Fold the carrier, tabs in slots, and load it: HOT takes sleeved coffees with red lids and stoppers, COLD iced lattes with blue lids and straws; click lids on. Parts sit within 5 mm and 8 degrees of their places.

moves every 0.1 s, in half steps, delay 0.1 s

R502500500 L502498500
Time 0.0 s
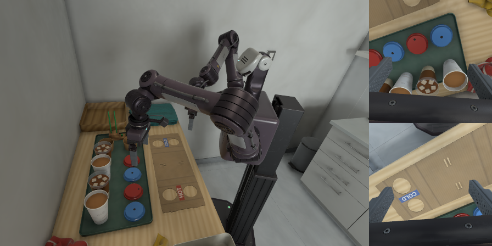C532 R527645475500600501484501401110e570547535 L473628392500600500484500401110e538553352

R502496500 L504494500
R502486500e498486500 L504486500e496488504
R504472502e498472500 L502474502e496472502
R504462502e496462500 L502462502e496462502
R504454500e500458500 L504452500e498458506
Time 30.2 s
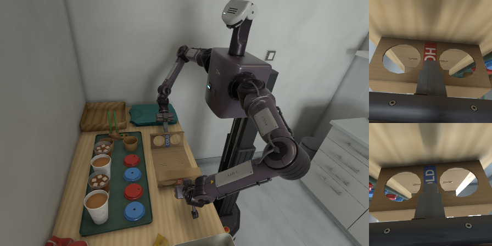C532 R491689508519564426597501525000e514584596 L517689406481564574403500476000e578583347

hold
hold
R502498501
L500500500
L498500499
hold
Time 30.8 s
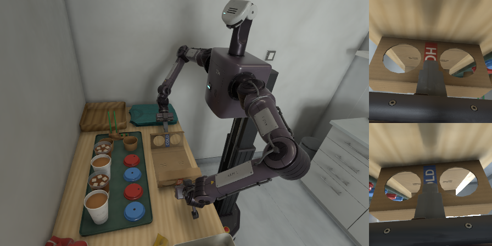C532 R492689508519564426597500525000e514584596 L517689406481564574403500475000e578583347

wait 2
R502500501500500500540 L502500501500500500540
R502500501500500500540 L502500501500500500540
R502498501500500500540 L502500501500500500540
R502498501500500500540 L502498501500500500540
R502498501500500500540 L502498501500500500540
R502500501500500500540 L502498501500500500540
R502500501500500500540 L502500501500500500540
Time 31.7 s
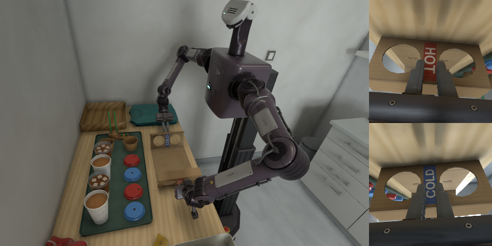C532 R492689508519564426597500525028e514584596 L517689406481564574403500475032e578583347

R503500499500500500540 L502500501499500502536
hold
R502498501 L502498501500500500500
hold
hold
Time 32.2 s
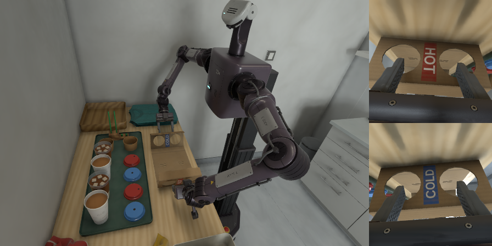C532 R492689508519564426597500525075e514584596 L517689406481564574403500475075e578583347

R503498495494500499500 L500500504506500501500
R504498487482500496500 L498498514518500504500
R508502475475500492500 L496502527525500508500
R510506465474500494500 L494508537525500508500
R512512457480500495500 L490512544520500505500
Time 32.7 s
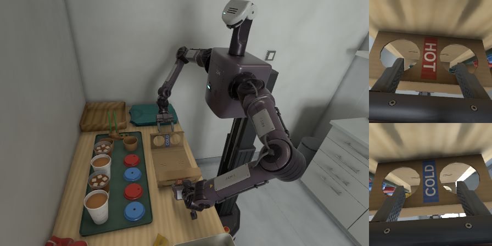C532 R493690504522553418597500526075e511589593 L516690411479553582403500476075e574587347

R513520455e473530474 L491518547
R514522458e474526475 L492522545e467524509
R512520461e482524478 L492520540
R510516474e488520483 L493514528
R505506489 L500506513
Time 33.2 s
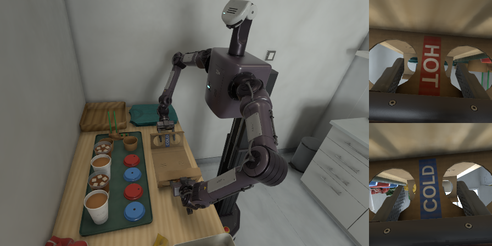C532 R496695492523547415597500526075e506596588 L513695422478547586403500476075e567594350

R503500499
hold
hold
hold
hold
R498500499
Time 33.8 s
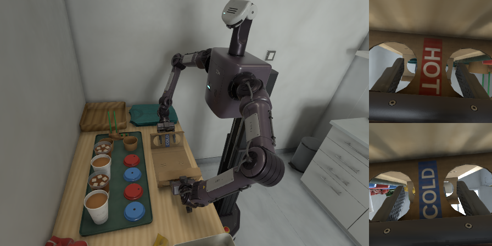C532 R496695492523547415597500526075e506596587 L513696423478547585403500475075e567594350

hold
hold
hold
R502498501500500500460 L502500501500500500460
hold
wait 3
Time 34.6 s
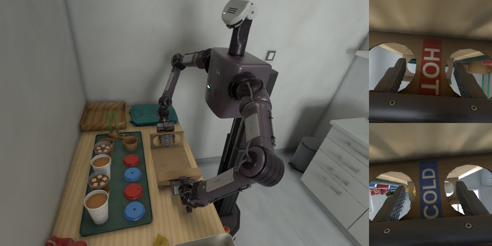C532 R495695492523547415597500526058e505596587 L513696423478547585403500475055e567594350

R502500501
hold
hold
R503500495508500502500 L499500506492500498492
R507502481522500506493 L496502518478500496500
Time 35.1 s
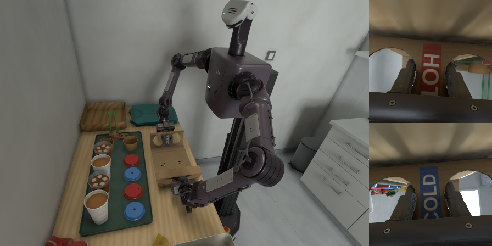C532 R495696491522549416597500525042e505596587 L513696424479549584403500475041e567594350

R510506469535500510500 L493506532464500492500
R514514462548500512500 L493514539452500488504
R512522461554500512500 L493522539446500488504
R510530465556498513500e440512436 L492530536444500487500
R508528470549498513500e439516424 L493530532451502487500
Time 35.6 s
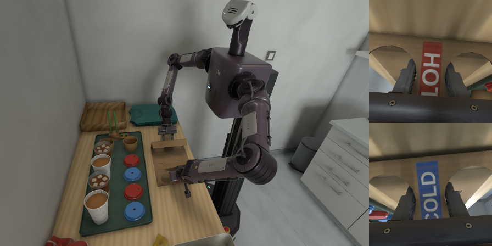C532 R498701482515582445597499525039e496596579 L511701432486583555403500475039e557593351

R506522474537500511500e450514429 L495524524462500491500
R508508469523500507500e464514441 L493510528478500496500
R514490458e476514453 L493492543
R517482450e481510462 L491484551
R515486454e483508465 L493486548
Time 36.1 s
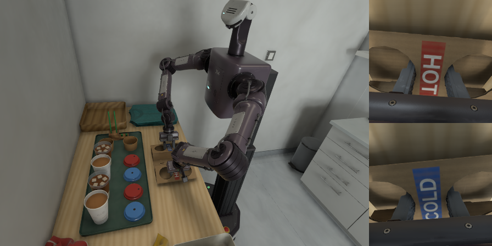C532 R500702474510592463597500525039e487599565 L509703440490592537403500475038e544597358

R511492468 L494492535
hold
hold
hold
R502502496 L501502512
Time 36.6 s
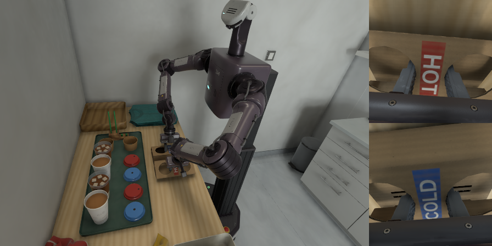C532 R501701470510592462597500525039e486600562 L508702444490592538403500475038e541598359

R502506496 L499506517
R502506496 L497508521e480506515
R504506497 L497508521
R504506497 L498508519
R504504497 L499508520
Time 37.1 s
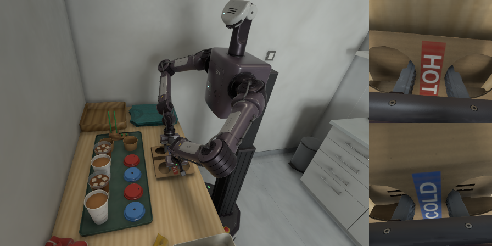C532 R501703471510592463597500525039e486601562 L507704447491592537403500476038e538600362

R502502496
hold
hold
R501498503 L500504513
R498498508 L499508515
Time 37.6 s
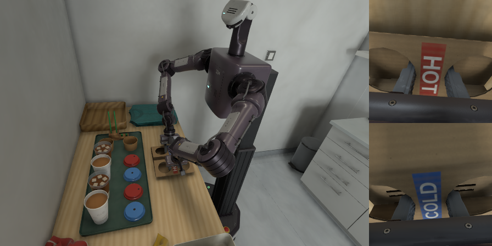C532 R501703471510592462597500525039e487601562 L506704449490592538403500475038e537601363

R497498510497500501500 L499510515
R498496508 L499512515
R501498503 L500510513
R503498495 L501510512
R504498491
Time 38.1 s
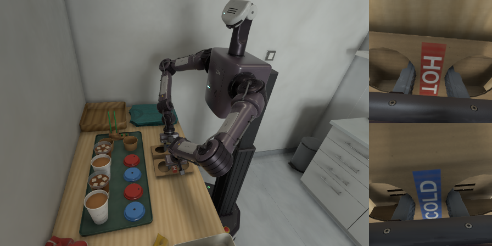C532 R500704474510592462597500525039e488600565 L506705451490592538403499476038e536602364

hold
hold
hold
R502500496 L501514512
R501502498 L500518513
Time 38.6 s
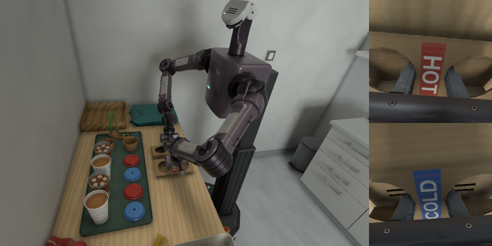C532 R500704474510592462597500525039e488600565 L506705451490592538403499476038e536602364

R502502501 L501522516
R502502501 L501526516
R500502500 L500528513
hold
R501500498
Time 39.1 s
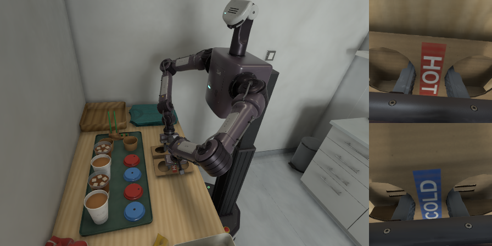C532 R500705475509592462597501525039e488600565 L506706452490592538403499476038e535603365

hold
L501528512
R501502498 L501532512
R500504500 L500538513
R499508502 L499544515
R501510503 L501548516
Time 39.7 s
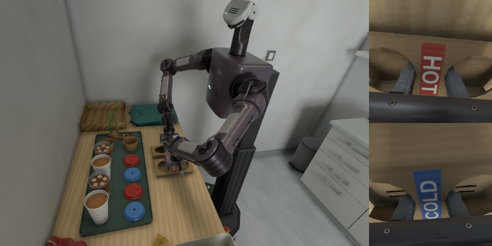C532 R500705474509592461597501525039e488600565 L506706452490592538403500476038e535603365

R498500504 L496500503500500500500
hold
R499502502
hold
hold
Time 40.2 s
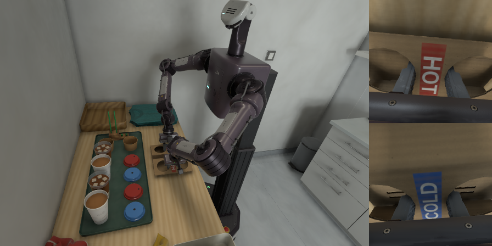C532 R499705475510592461597500525039e488600566 L505705452491592538403500477038e535603365

R504494506
R499488515496500498500
R497490521
R497494525
R497498525 L502502501
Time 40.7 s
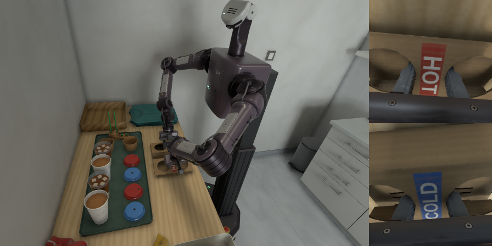C532 R498703479510591460597500525039e490598571 L505705452490592538403500476038e536603365

R497502525
R499504515
hold
hold
R502502501
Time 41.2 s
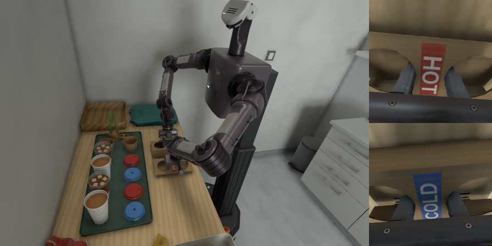C532 R498703483510591460597500525039e492597573 L505705452490592538403500476038e536603365

R500502504
R500504509
R500504509
R501504503
R503504499
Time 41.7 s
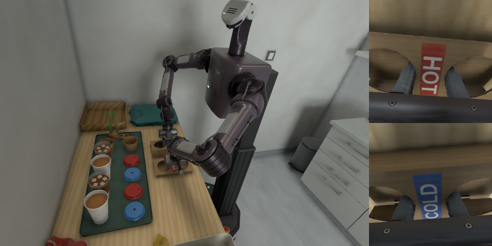C532 R497704484510591460597500525039e492597574 L505705452490592538403500476038e536603365

hold
hold
R503504499504500502500
R501506498507500503500
hold
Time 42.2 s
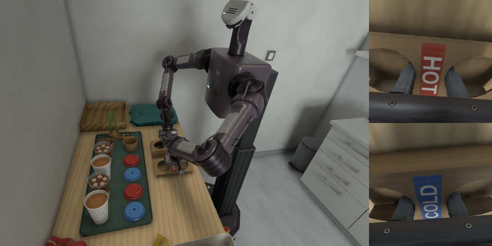C532 R497704483510592463597500525039e491597572 L505705452490592538403500476038e536603365

hold
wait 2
R502500496
R503500493
R504500491
R503500488
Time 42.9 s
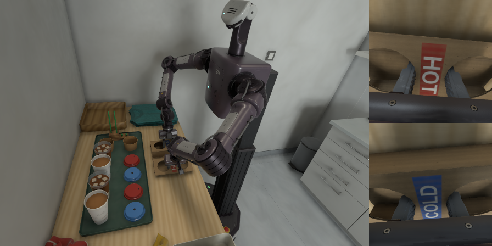C532 R497705483509593463597500525039e491598571 L505705452490592538403500476038e536603365

R503500488
R505500489
hold
hold
R504500497 L500492509500500500500
R502500501 L498484514
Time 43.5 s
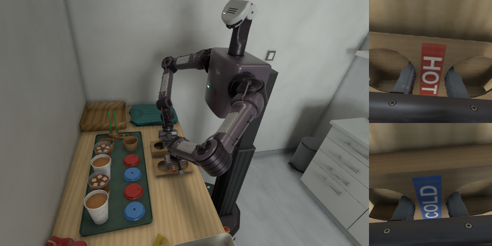C532 R497705483509593463597500525039e491598571 L505705452490592538403500476038e536603365

R501500503 L497482521498500499500
L497484525
L495486529496500498500
L495490529
L497494521500500500500
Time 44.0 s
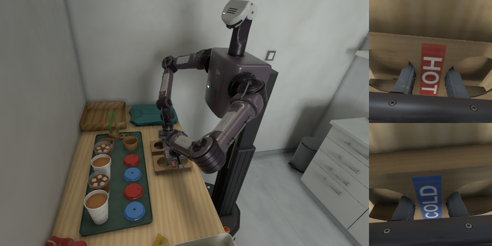C532 R497705484509593463597500525039e491598572 L504702457491594534403500476038e531603369

hold
L500500504
hold
hold
L501504498500500500500
L503508495498500499500
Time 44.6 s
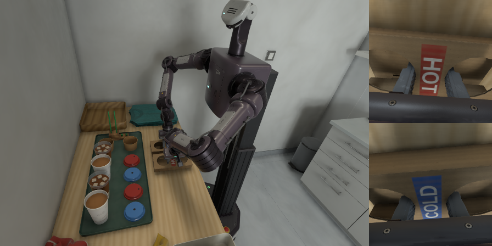C532 R497705484509593463597500525039e491598572 L504702457492594534403500476038e530603369

L503512495496500500500
L500510500494500499500
L498504508494500499500
L496500518496500500500e475500524
L496500522496500500500
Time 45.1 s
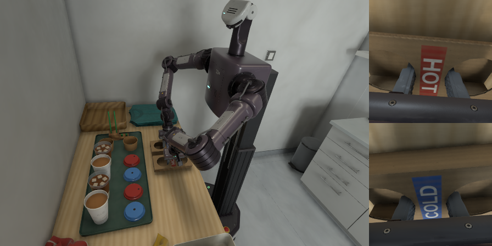C532 R497705484509593463597500525039e491598572 L504703458493596529403500476038e527603373

L496502522496500498500
L496504522496500498500
L496506518
L500504504
L503502490504500502500
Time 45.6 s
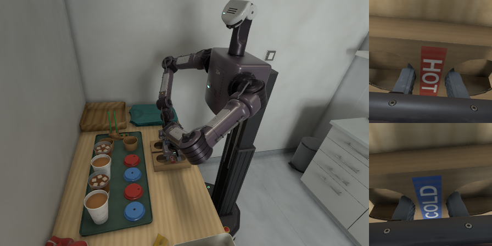C532 R497705484509593463597500525039e491598572 L503703462494596526403500476038e523605377

L506502483
L507502481504500502500
L503498488506500501500
L502494496508500502500
L499492506
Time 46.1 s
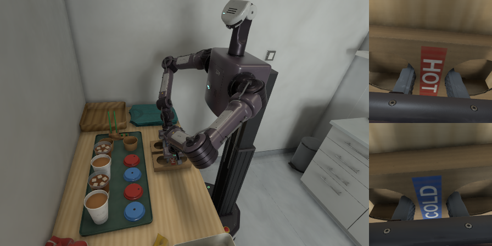C532 R497705483509592463597500525039e491598572 L503702459492595531403500476038e528604372

L499492511504500502500
hold
L503498504500500500500
hold
hold
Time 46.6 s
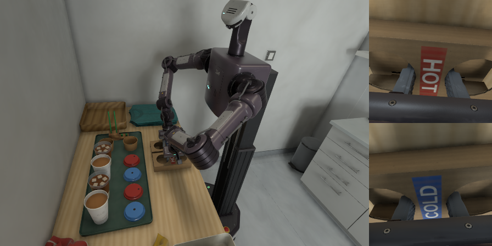C532 R497705483509592463597500525039e491598572 L503701460492594533403500476038e528604372

L502502501496500500500
L501504503490500497500
L500504504488500497500
L500504504490500497500
L499502502494500499500
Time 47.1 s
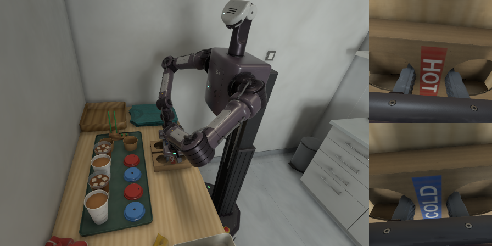C532 R497705484509593463597500525039e491598572 L503703461493596526403500476038e524605377

L500500500
hold
hold
L500500500498500499540
L500500500498500499540
L500500500500500500540
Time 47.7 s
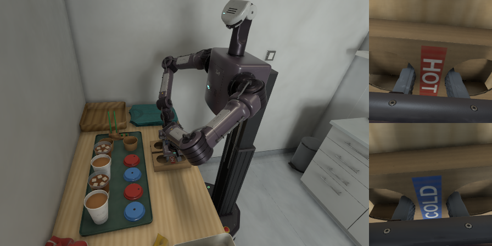C532 R497705484509593463597500525039e491598572 L503703461494597524403500476038e523605377

L500500500500500500540
L503500499500500500540
L503498499500500500528
hold
hold
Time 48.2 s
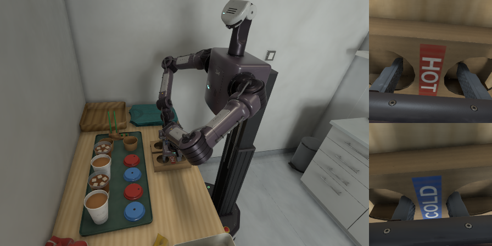C532 R497705483509592463597500525039e491598572 L503703461494597525403500476083e523605377

hold
hold
L501502507504500502500
L499506520507500503500
L500510524512500503500
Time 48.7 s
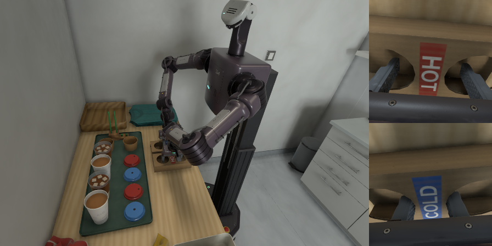C532 R497705483509592463597500525039e491598572 L502703463493596527403500476088e524606378

L497510525512500503500
L499510517508500502500
L502512510
L502514501502500501500e497502505
L502518501
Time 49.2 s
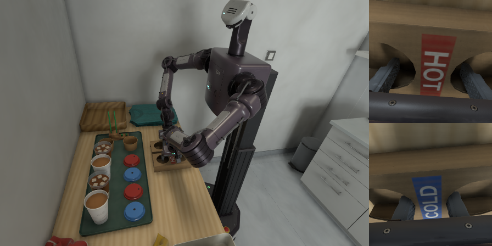C532 R497705483509592463597500525039e491598572 L502706467492594533403500476088e525607378

R503498499 L502522501
R504496497496500498500
R502494496494500499500
R502492496494500499500
R502490496494500499500e502494505
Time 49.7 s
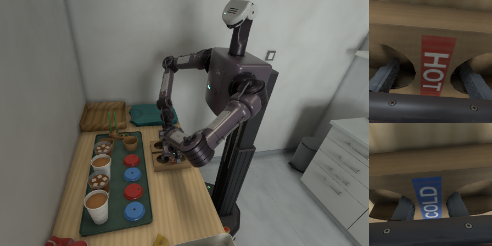C532 R497704483510591461597500525039e492598573 L502706467492594534403500476088e525607378

R502488496492500498500e501490507
hold
R502494501
R501498503500500500500
hold
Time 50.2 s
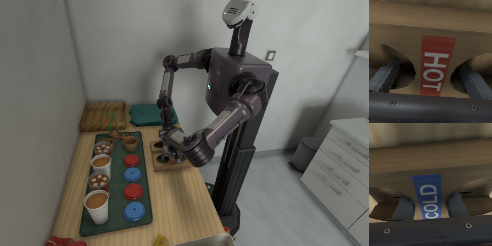C532 R497703482510590457597501525038e492596574 L502706467492594534403500476088e524607378

hold
hold
R499502511 L502514501
R499504517 L502510501
R498506519498500499500 L502508501
R499506517
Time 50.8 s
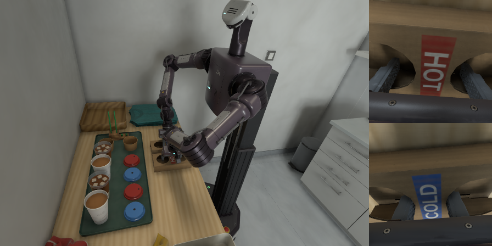C532 R497703485510590457597501525038e493596576 L502706467492594533403500476088e525607378

R498508514504500502500
R500508509510500503500
R502504496510498503500
R504502487508498502500
R506502483
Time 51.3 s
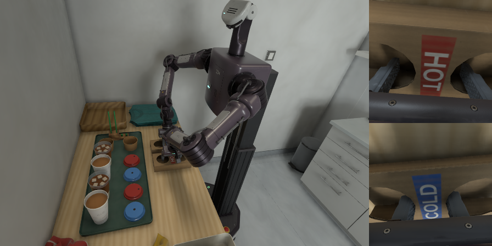C532 R497704486509592462597500525038e492596574 L502706467492594533403500476088e524607378

R507504481504498502500
R507506481505500503500
R506508483
R502506496
R499502511498498499500
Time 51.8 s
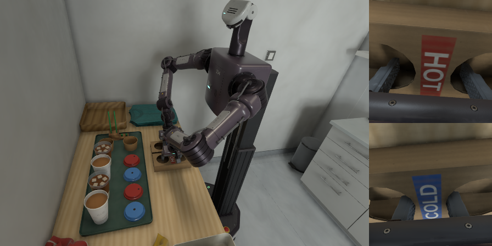C532 R498704482508593465597501524038e490598570 L502706467492594534403500476088e525607378

R497502516496498498500
R497502516496500498500
R499498511492500498500
R501494503488500497500
R503492493490500497500
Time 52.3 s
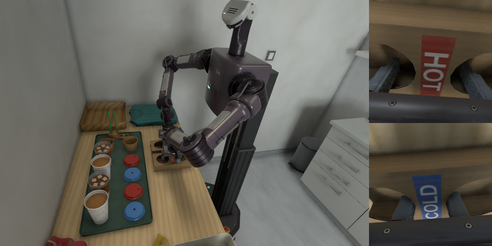C532 R497704485510591460597500525038e493597575 L502706467492594534403500476088e525607378

R505492489494500499500
R504494491
hold
hold
hold
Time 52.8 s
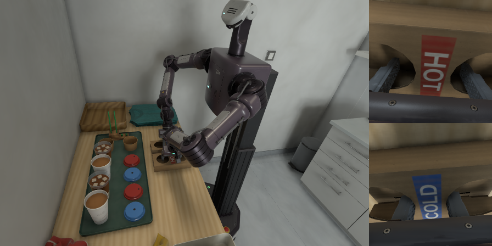C532 R497703483511589456597500525038e493597575 L502706467492594534403500476088e525607378

hold
R501502498502500501500
R502506496506500501500
hold
hold
hold
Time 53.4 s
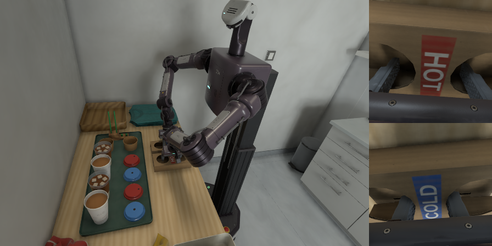C532 R497703483510591459597500524038e492597574 L502706467492594534403500476088e525607378

R502504501504498502500
R500508500510498503500
R501508498510498503500
R501506498510500503500e484500477
R501504498
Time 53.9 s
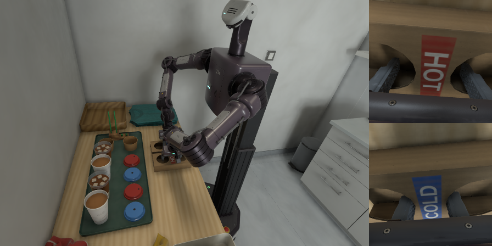C532 R497705483509593464597500525038e490598570 L502706467492594534403500476088e525607378

hold
hold
R502502496 L503500495
R504502491 L505492489
R509502477 L509490471
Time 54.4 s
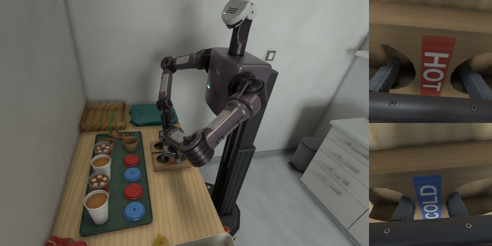C532 R497705482508594466597500525038e489598569 L502705466492594533403500476088e525607377

R514502462 L513490453
R516502452 L518494444
R515502450 L519496442
R514502456 L514496447e528478465
R513502464 L512496457e522480473
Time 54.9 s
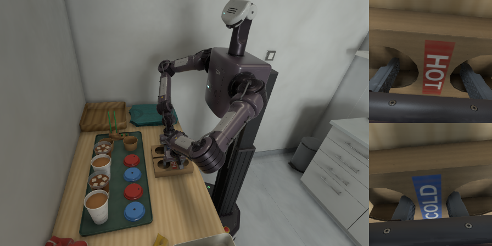C532 R500705471508594467597500525038e486602560 L506703452491594533403500476088e533602366

R508502479 L509498477
R503502493
hold
hold
R502502501500500500510 L500498500500500500511
